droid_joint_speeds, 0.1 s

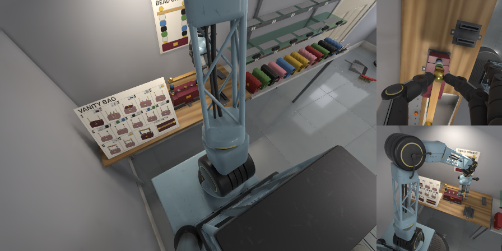R joints -2 21 -31 110 13 52 137, 597 -233 231, 0 0 -100, -99 -13 0, 19, tips 0 -23 176, 30 97 176, 0 20 178, -30 94 176. Torso joints 464. Camera -1 170 799, 44 -25 -86, -49 -87 0

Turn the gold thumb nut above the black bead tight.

[0.25, -0.04, 0.32, 0.00, -0.15, -0.03, -1.46, 0.88, 0.000, 0.000, 0.000, 0.000, 0.000, 0.000, 0.000, 0.011, -0.005, 0.000, 0.000, 0.000, 0.000]
